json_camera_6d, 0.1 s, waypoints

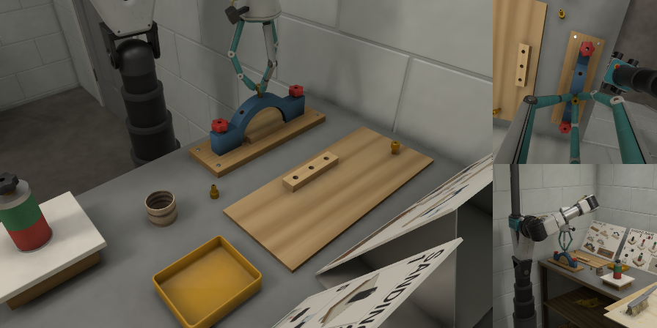R 29 -168 832, 3 78 62, -41 -55 72, 12, tips 0 -11 198, 11 6 198, -12 7 199. Camera 517, -4 -79 -62
{"arm": {"position": [0.029, -0.168, 0.832], "rotation": [-0.910, 0.280, -0.305, -0.413, -0.554, 0.722], "gripper": 0.012, "thumb": [0.000, -0.011, 0.198], "index": [0.011, 0.006, 0.198], "middle": [-0.012, 0.007, 0.199]}}

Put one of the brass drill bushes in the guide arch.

{"arm": {"position": [0.029, -0.164, 0.836], "rotation": [-0.913, 0.278, -0.298, -0.406, -0.554, 0.727], "gripper": 0.000, "thumb": [0.000, 0.003, 0.193], "index": [-0.007, -0.003, 0.190], "middle": [0.007, -0.005, 0.190]}}
